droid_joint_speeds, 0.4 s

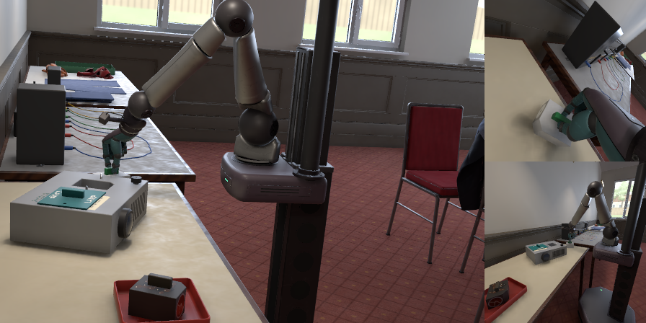R joints -47 31 -49 121 -26 22 87, 473 -55 68, 0 0 -100, 53 -85 0, 0, tips 15 36 124, 16 58 125, 7 44 70, -10 40 61, -21 40 55. Torso joints 596. Camera 473 1743 539, -20 -95 -23, -98 19 9

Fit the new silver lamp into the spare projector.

[-0.05, -0.02, -0.04, 0.01, -0.02, 0.01, 0.02, 1.00, 0.000, 0.000, 0.000, 0.000, 0.000, 0.000, 0.000, 0.001, -0.011, 0.000, 0.002, -0.009, -0.003, 0.004, -0.007, 0.000]
